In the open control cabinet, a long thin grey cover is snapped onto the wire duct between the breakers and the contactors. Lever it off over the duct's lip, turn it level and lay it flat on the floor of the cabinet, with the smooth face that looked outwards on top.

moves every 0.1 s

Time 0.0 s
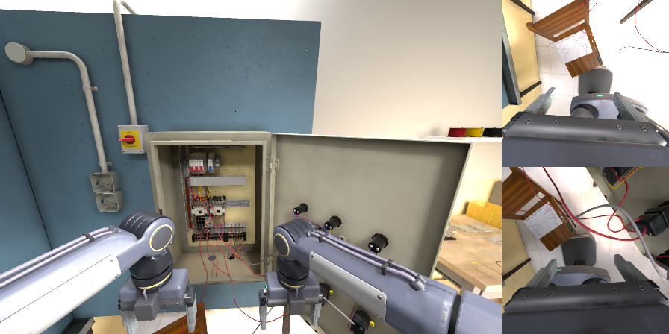C515 R524618323500600500600500507110e567549258 L455608314500600500600500507110e422552243

R500499499 L500499499500500500460
L508500507503499496460
L520502519509498491460
L527502527512497488500
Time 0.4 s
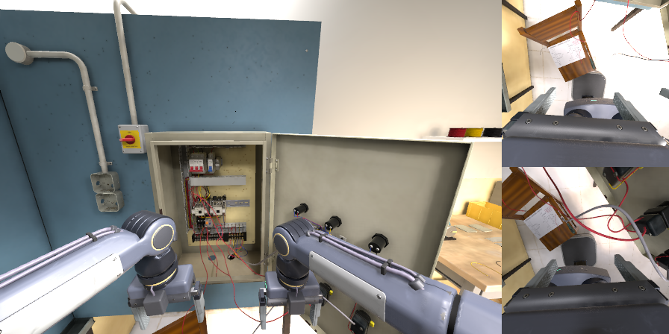C515 R524618323500600500600500507110e567549259 L460609319508599508599491509106e422552244

L528500529513496486500
L526497529513495486460
L526495530513494486463
L525492529512494486500
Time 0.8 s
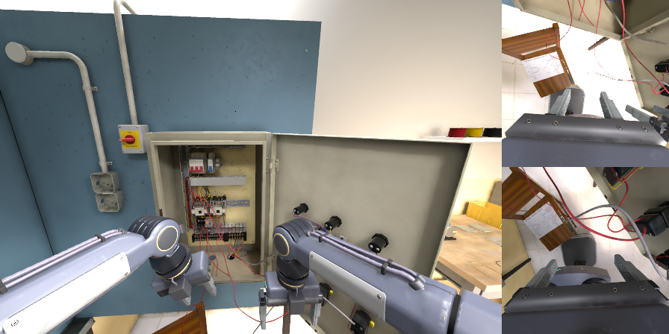C515 R524618323500600500600500507110e567549259 L471608333526593527595470513049e423552246

L523490528512494486500
L522488528512494485500
L520487527512493486500
L517485526512493486500
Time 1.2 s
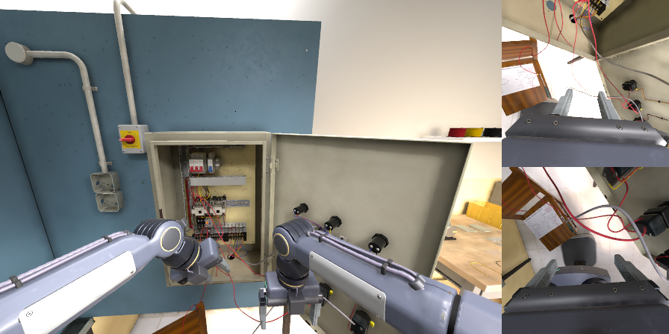C515 R524618323500600500600500507110e567549258 L480603345540580545585449514047e423552247

L515483526512493486500
L512482525511492486500
L510481525511492486500
L508479524511491487500
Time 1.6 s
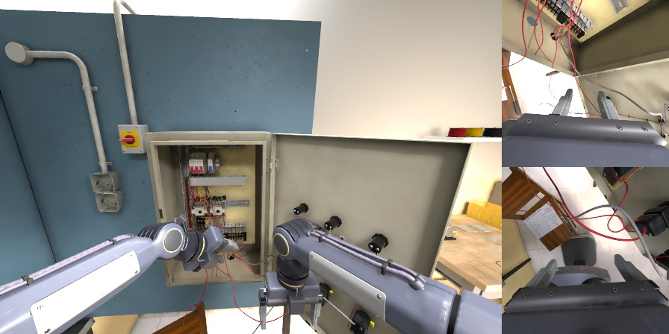C515 R524618323500600500600500507110e567549258 L485595357549562562571431513047e424552249

L505478523511491487500
L503478522510491487500
L500479522510491487500
L498477521511490487500
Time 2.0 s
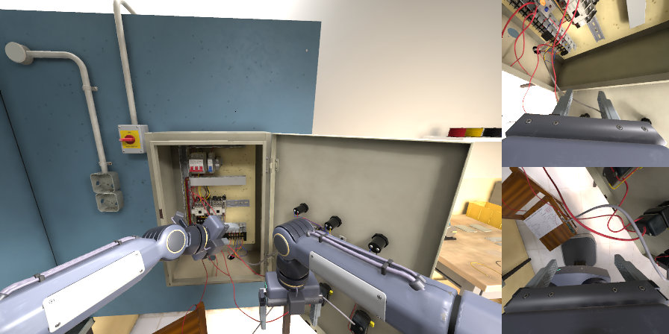C515 R524618323500600500600500507110e567549258 L486586367549542576554417511047e424552251

L495477519510490487500
L493477518510490487500
L490478517510489488500
L488478515510489488500
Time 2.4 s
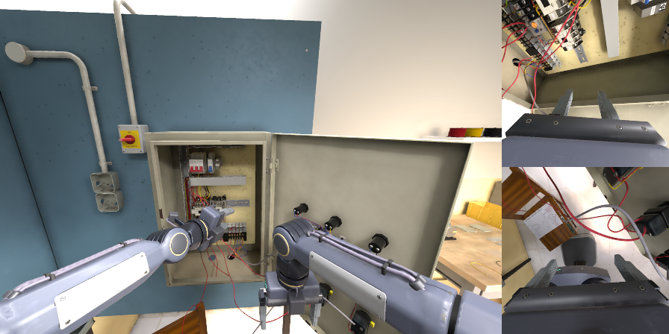C515 R524618323500600500600500507110e567549258 L482576375542521588536407505047e426552252

L486478513510489488500
L482480513510489488500
L481480511510489488500
L478481510509488489500
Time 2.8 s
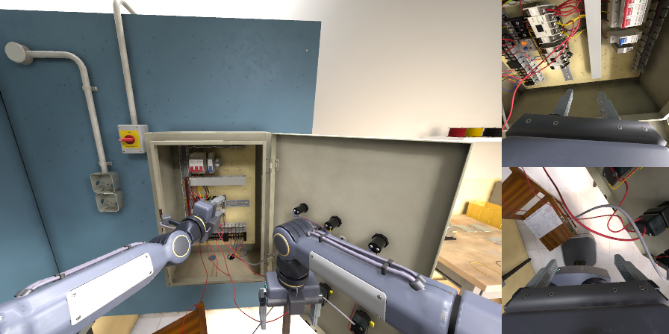C515 R524618323500600500600500507110e567549258 L475568381529501596519402495047e428551253

L477481507509488489500
L476483505510488489500
L473484504510487489500
L476487502508488491500
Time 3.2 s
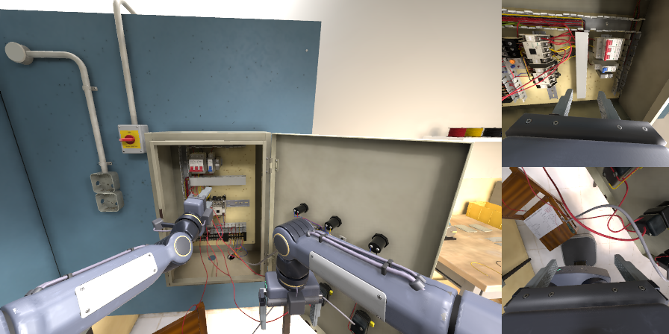C515 R524618323500600500600500507110e567549258 L464561384510484598505401484047e429551255

L481490500506491493500
L489494499504495496500
L495497499
L499499498501499500500
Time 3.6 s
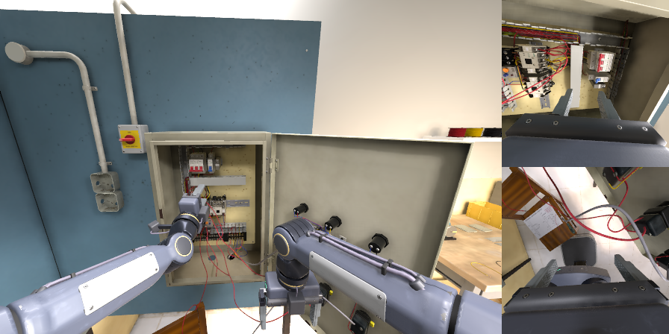C515 R524618323500600500600500507110e567549258 L460559384502479598502402479047e430551256

hold
L501499499
hold
L501500504
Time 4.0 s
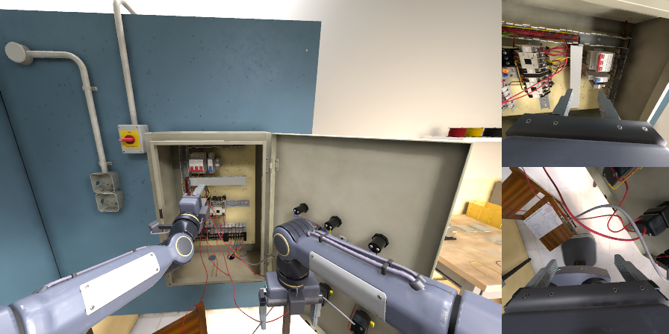C515 R524618323500600500600500507110e567549258 L460559384502479598502402479047e430551256

L501502512
L501503522499501500500
L500502528
L499502532499501500500
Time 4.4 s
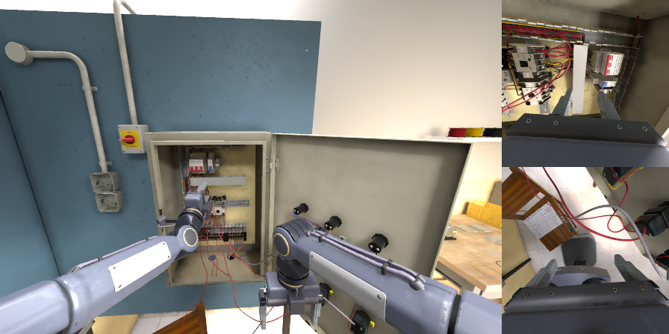C515 R524618323500600500600500507110e567549258 L460560394503480598502402480047e433552263

L499501532
L498500533499500500500
L497499532499500500500
L497498529
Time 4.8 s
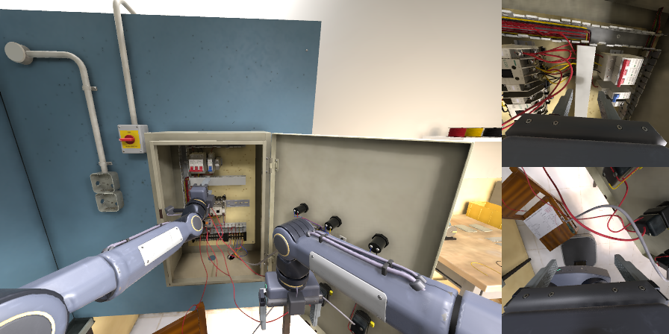C515 R524618323500600500600500507110e567549258 L458561409503482598501402482047e437555275

L497498523
L498498516
L499497512
L499497508
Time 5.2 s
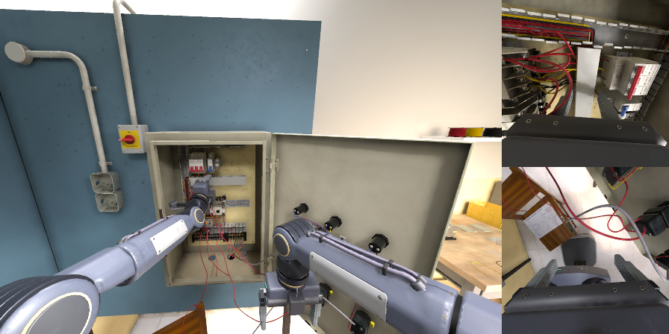C515 R524618323500600500600500507110e567549258 L458560417503482598501402482047e439558282

L499498506
L500499504
R500500499 L500498503
L500498501
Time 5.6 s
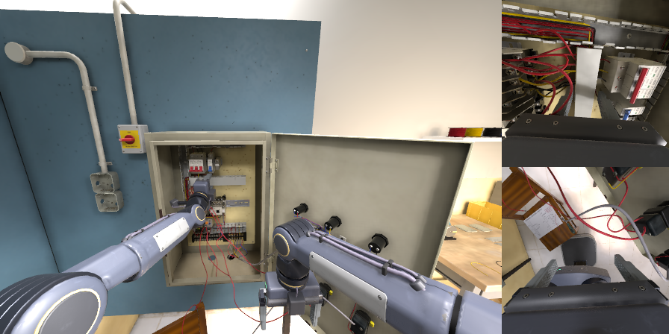C515 R524618323500600500600500507110e567549258 L458560419503482598501402482047e440559285

L500499500
hold
L500499499500501500460
L500499499500501500460
L499499499501500500460
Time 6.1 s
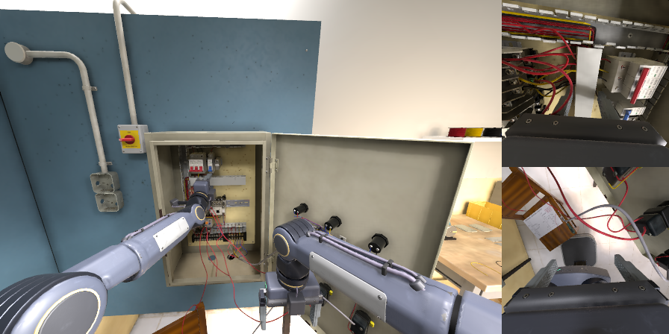C515 R524618323500600500600500507110e567549258 L458560419504483598501402483047e440559285

hold
L500498499501500500464
hold
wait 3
L500499498499500500500
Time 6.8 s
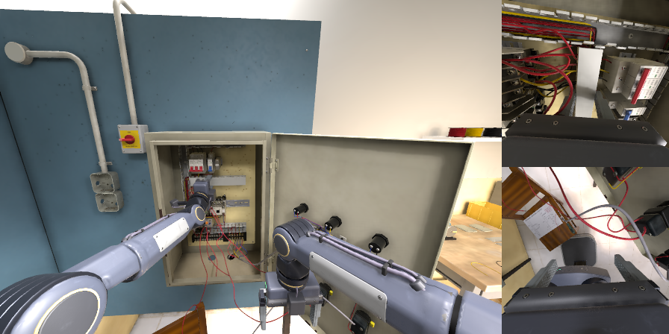C515 R524618323500600500600500507110e567549258 L458560419504482598501402482036e440559285

L500499496497500500500
L500500495497500500500
L500500494497500500500
L501500493
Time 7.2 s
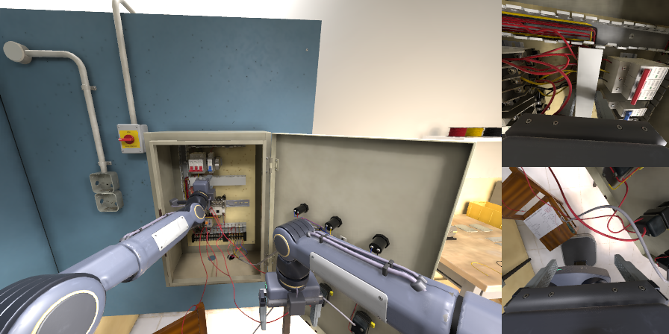C515 R524618323500600500600500507110e567549257 L458560418504485599500401485035e440558283

L501500492
L501500491498500501500
L501500490
L501500489
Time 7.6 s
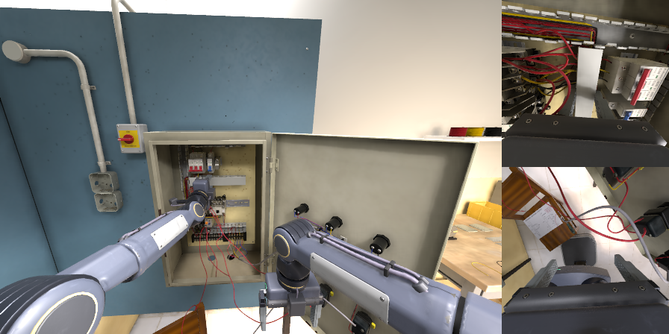C515 R524618322500600500600500507110e567549257 L458560417504487599501401487035e441558281

L502501488
L502501488499500500500
L502501487
hold
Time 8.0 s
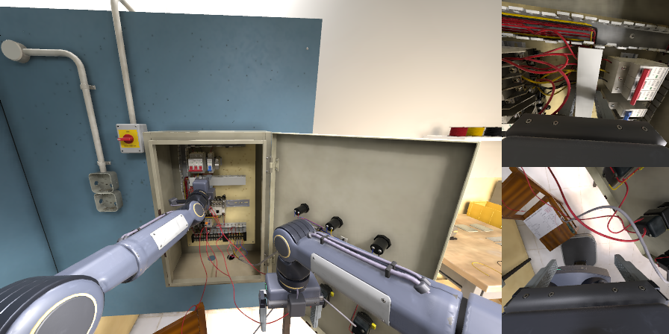C515 R524618322500600500600500507110e568549256 L458560417503488599501401488035e441557280

L502501486498501500500
L502501485
L502501485498500500500
L502501485497500500500
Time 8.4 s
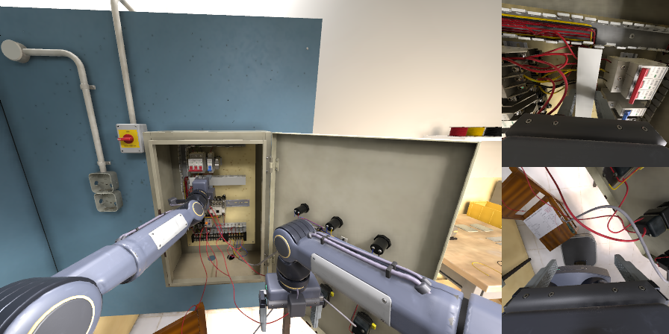C515 R524618322500600500600500507110e568549256 L458560416503490599501401490036e442557279

L503501486494501500500
L502500487493501499500
L501496493494500499500
L502501499
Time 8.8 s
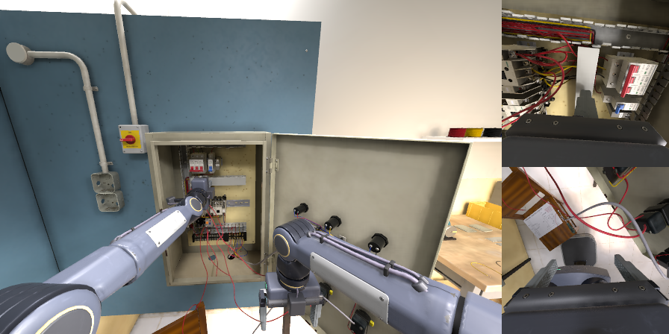C515 R524618323500600500600500507110e567549258 L458560413504498600500400498000e447554277

L502501501498500500500
hold
hold
R500499499 L500499498500500500540
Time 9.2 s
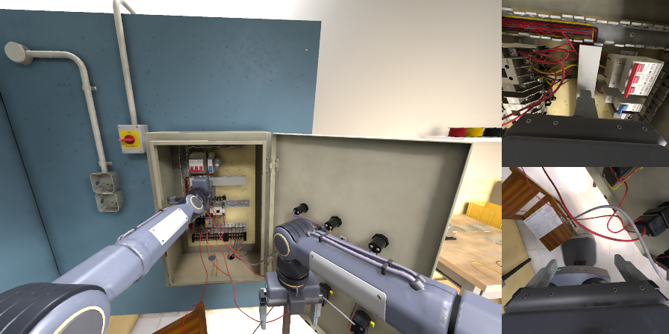C515 R524618323500600500600500507110e567549258 L459560413504500600500400500000e449554276

L500499499500500500540
L500499499500500500540
L500499499500500500540
L500499498500500500540
L500499498500500500536
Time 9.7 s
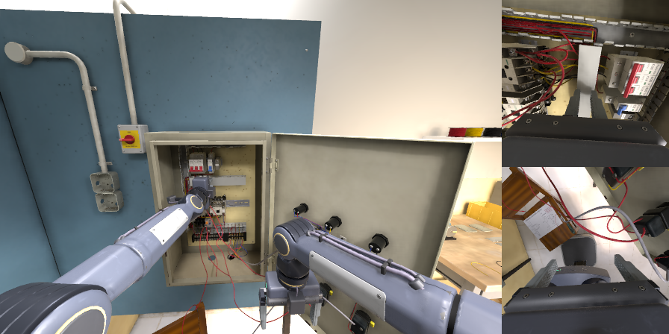C515 R524618323500600500600500507110e567549258 L459560413504500600500400500026e449554276

hold
hold
hold
L500500502504500500500
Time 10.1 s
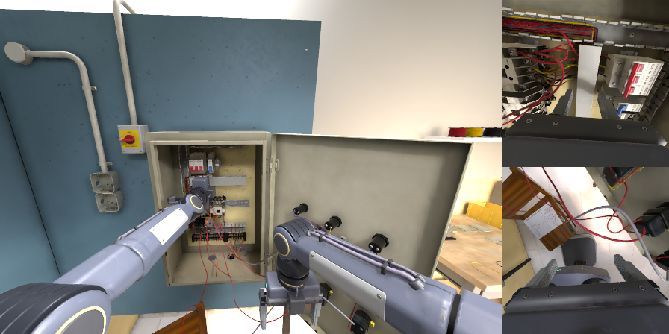C515 R524618323500600500600500507110e567549258 L459560413504500600500400500048e449554276

L499499505508500501500
L497498507511500501500
L498497507513500501500
L499498506510500501500
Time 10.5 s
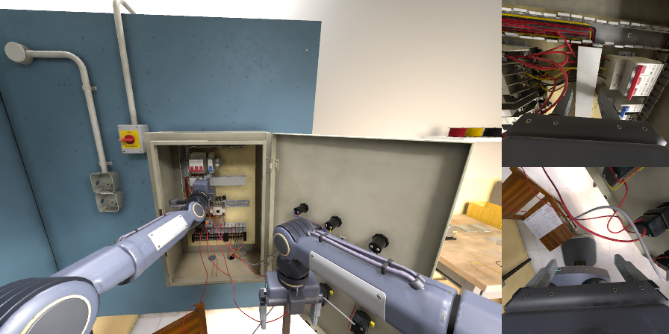C515 R524618323500600500600500507110e567549258 L458560416504486599501401486048e440558282

L499499505
L499500504
L499500503
hold
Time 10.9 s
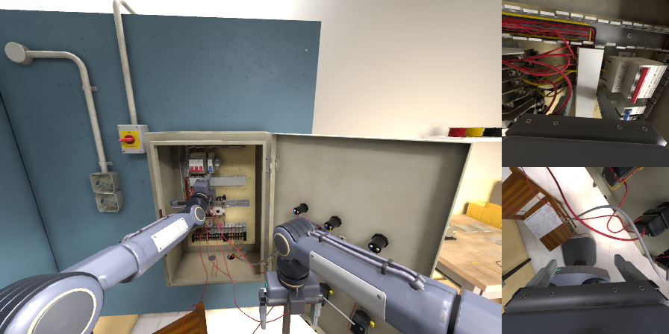C515 R524618323500600500600500507110e567549258 L458560419504482598502402482048e438559285

hold
hold
L500499499501501500460
L500499499501501500460
L499500500500500500460
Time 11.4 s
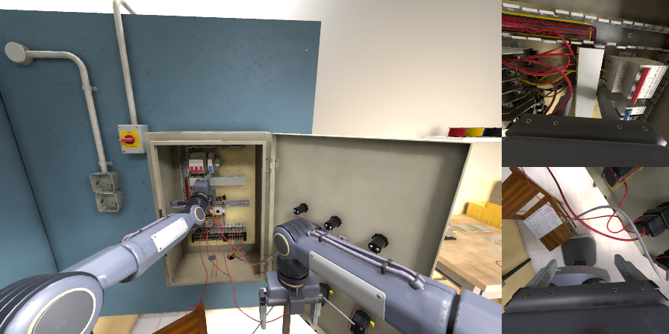C515 R524618323500600500600500507110e567549258 L458560419504482598501402482048e438560285

hold
L500500500500500500463
hold
hold
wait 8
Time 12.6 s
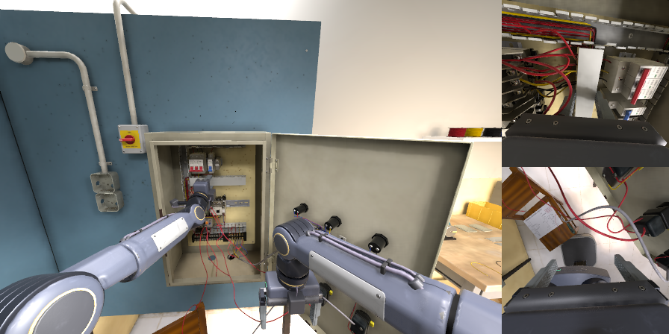C515 R524618323500600500600500507110e567549259 L458560419504482598501402482036e438559285

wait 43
L500500499
L500500498499500501500
L500500496497500500500
L501500495
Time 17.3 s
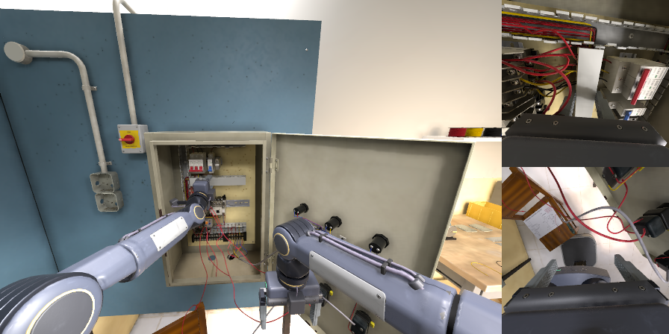C515 R524618323500600500600500507110e567549258 L458560418504484599501401484036e438559284

L501501494497500500500
L501501493
L501501492498500501500
hold
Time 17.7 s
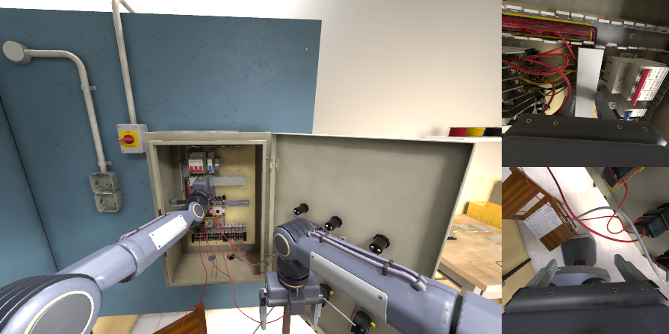C515 R524618323500600500600500507110e567549257 L458560418504486599501401486036e439558282

L501501491
L501501491499500501500
hold
L502501491
L502501490
hold
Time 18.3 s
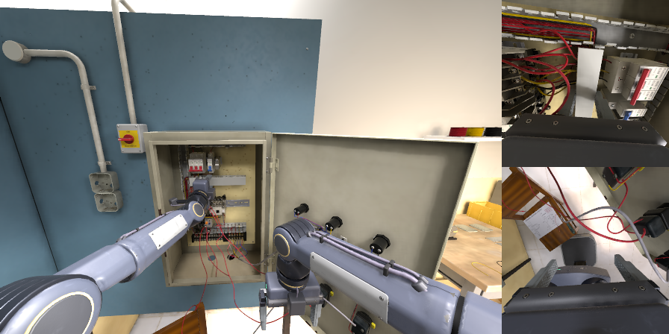C515 R524618322500600500600500507110e567549257 L458560417504487599501401487036e440558282

L502501490499500500500
L502501489
hold
hold
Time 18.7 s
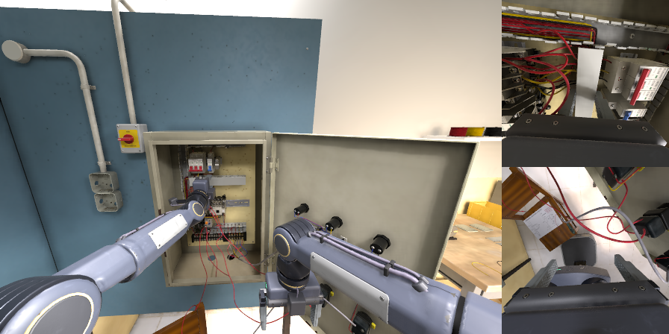C515 R524618322500600500600500507110e567549257 L458560417504488599501401488035e440558281

L502501489
hold
L501499494500501501500
hold
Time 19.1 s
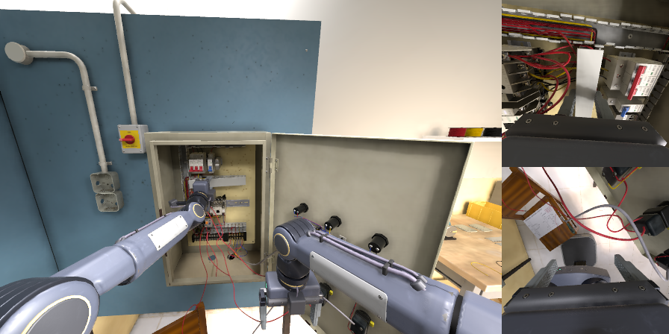C515 R524618323500600500600500507110e567549258 L458561416503489599500401489035e441557281

hold
R500500499
R500500498
hold
L501499496499501501500
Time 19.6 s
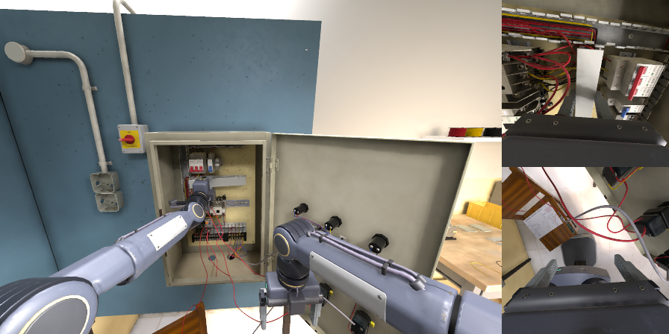C515 R524618323500600500600500507110e567549258 L458561416503489599500401489035e440557281

L501499495498501501500
L501499494496501501500
L501499493495501501500
R500499499 L502499493494501500500
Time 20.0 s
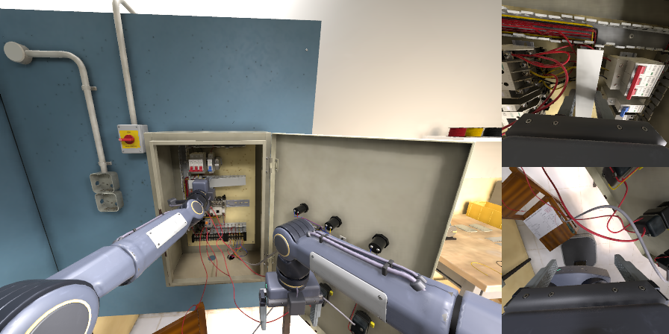C515 R524618323500600500600500507110e567549258 L458561414503494600500400494035e443556278

L502498492494501500500
L502497492495501501500
L502497492497502501500
L503497491498502500500
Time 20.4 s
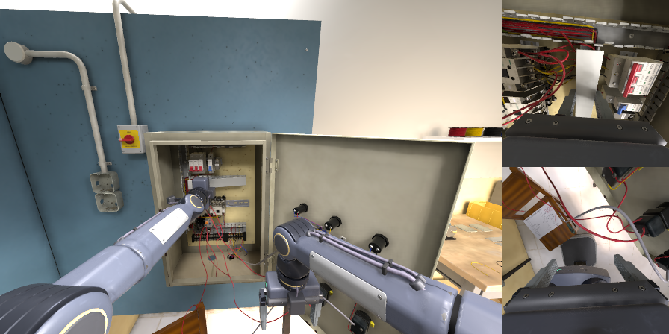C515 R524618323500600500600500507110e567549258 L459560412503501600500400501035e450554275

L503497489
L504497487499501500500
L504497487
hold
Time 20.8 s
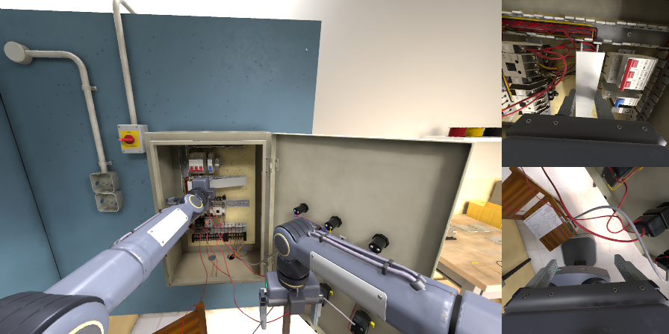C515 R524618323500600500600500507110e567549258 L460560408503503600500400503035e451552271

L499499496
hold
hold
hold
hold
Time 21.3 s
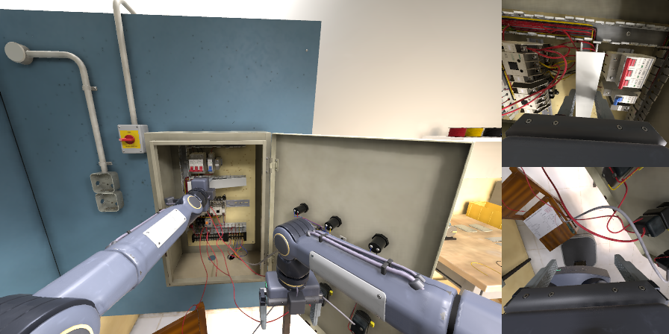C515 R524618323500600500600500507110e567549258 L460560408504503600500400503035e451552271

L501498498
L501497497
hold
hold
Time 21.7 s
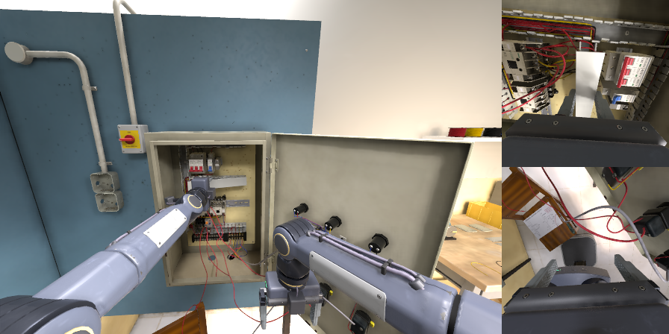C515 R524618323500600500600500507110e567549258 L460559408504503600500400503035e451552271

hold
L499501493499500504500
L497504485498500508500
L495506477497500513500
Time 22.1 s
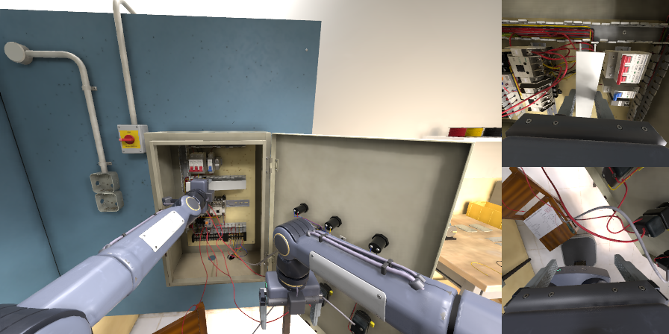C515 R524618323500600500600500507110e567549258 L459561404504505600508400505035e452551268

L493509473496500516500
L491511471495500518500
L490513472494500519500
L488514473494500518500
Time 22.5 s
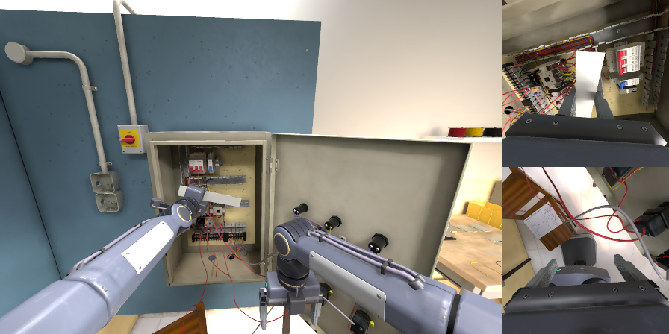C515 R524618323500600500600500507110e567549258 L456566392502513599535407512035e454549257

L487516474494501518500
L486517476494501518500
L486518478494500518500
L486520480494500518500
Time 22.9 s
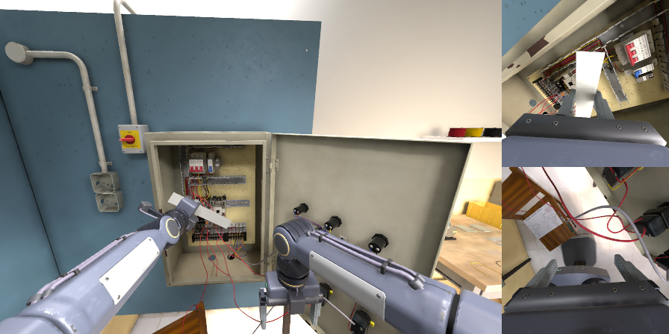C515 R524618323500600500600500507110e567549259 L450573382498522598558421519035e455548248

L485521481494500518500
L484522483494500518500
L485522485494500518500
L486525488493499518500
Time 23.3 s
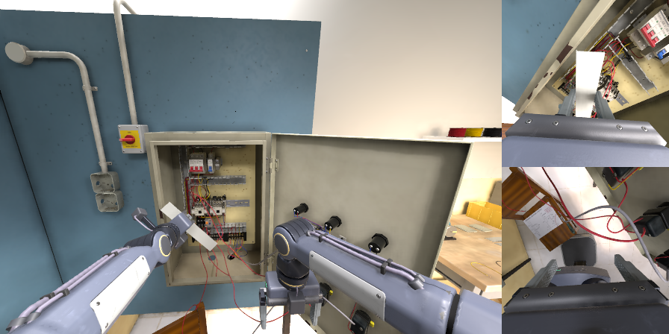C515 R524618324500600500600500507110e567549259 L443583376491529595577441525035e456548244

L487526492492499517500
L488530498492498517500
L490534505492497516500
L495538515492496512500
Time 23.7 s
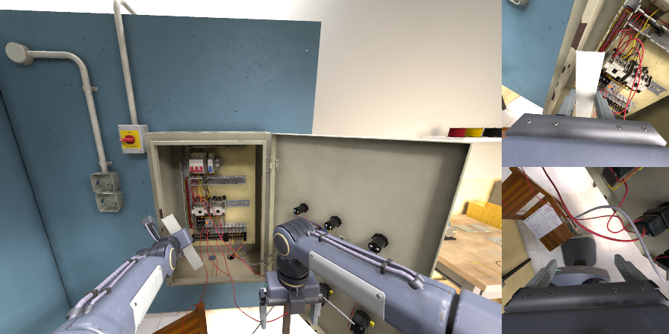C515 R524618324500600500600500507110e567549259 L438597377479537590587465534035e465549250

L498539524493495506500
L500538528495492498500
L501534527496491489500
L501527521497491484500
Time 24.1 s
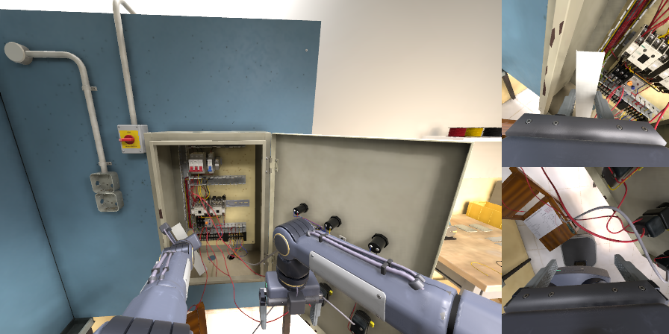C515 R524618323500600500600500507110e566549258 L438614388472546584580463547035e477556268

L500521513498492483500
L501518508499492483500
L501516505498492483500
L501516503497492483500
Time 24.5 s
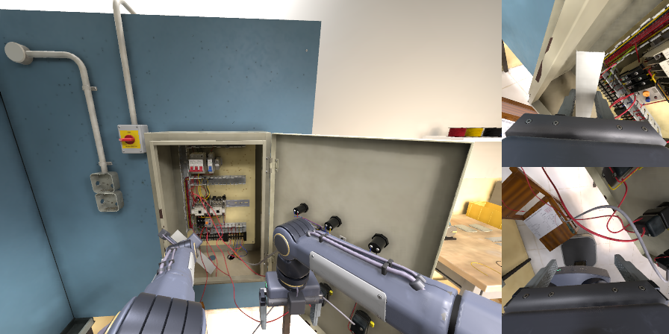C515 R524618323500600500600500507110e567549258 L439622392475555579562446557035e477559276

L500516502496492483500
L500516501496492483500
L500515500496492484500
L500515499495492484500
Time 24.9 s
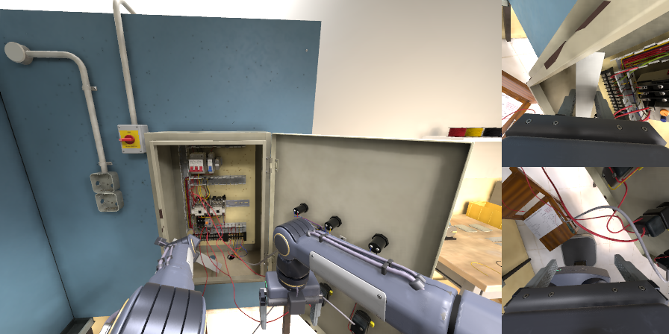C515 R524618323500600500600500507110e567549258 L439629393480566573540437567035e475561281

L500515498494492484500
L500515498493492484500
L500515499493493484500
L500515499492493485500
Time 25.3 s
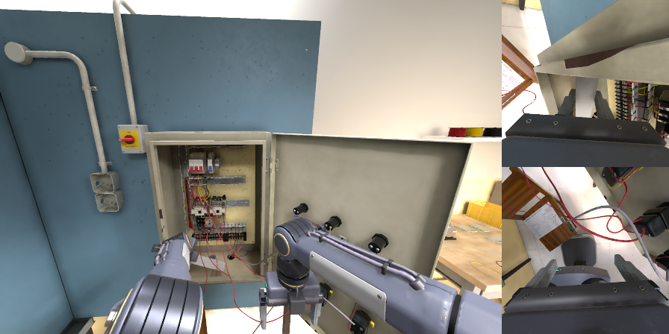C515 R524618323500600500600500507110e567549258 L439636393490576564516438577035e472563287

L501516499491493485500
L504517499489494486500
L505518500488494486500
L507519501488494487500
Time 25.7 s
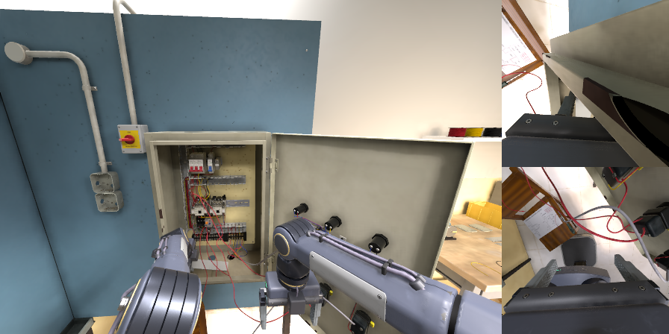C515 R524618323500600500600500507110e567549258 L440644393501587549496451587035e469568294

L509520502489495488500
L510517502490496490500
L509513502493497492500
L506509502496498496500
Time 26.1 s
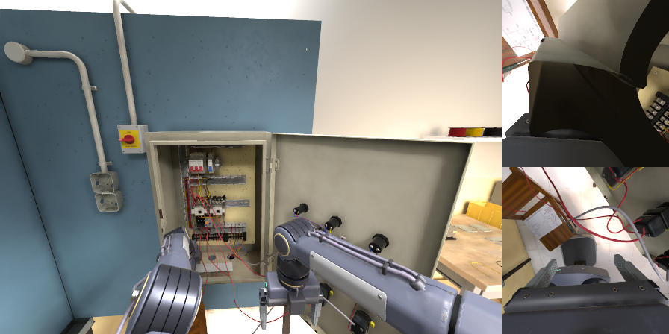C515 R524618323500600500600500507110e567549258 L444651395511592538485464592035e467574302

L503507502
L502506501
L500505500
L500504500e505505503
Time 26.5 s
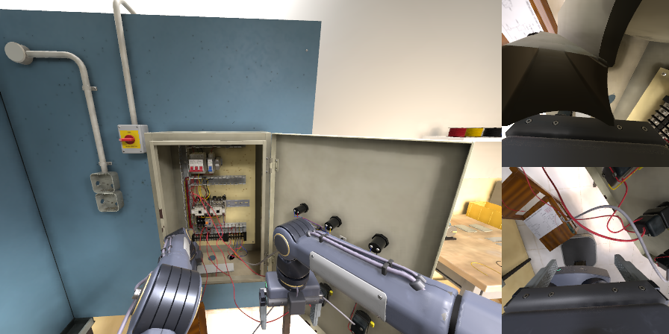C515 R524618323500600500600500507110e567549258 L445654396512592538484465592035e466576304

L500503500
hold
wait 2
L500502499
L500503499500500502510
